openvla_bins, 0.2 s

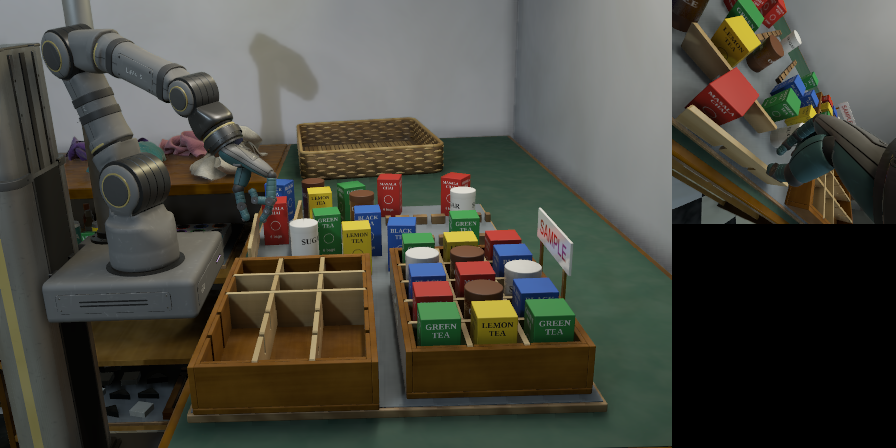R -131 -15 1112, -5 100 6, 99 6 -15, 8, tips 13 25 104, 13 54 106, 5 37 63. Base. Camera 415, -4 -95 -31

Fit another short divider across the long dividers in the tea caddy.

125 129 136 128 114 126 24 128 128 128 128 128 128 128 128 128 128 128 128
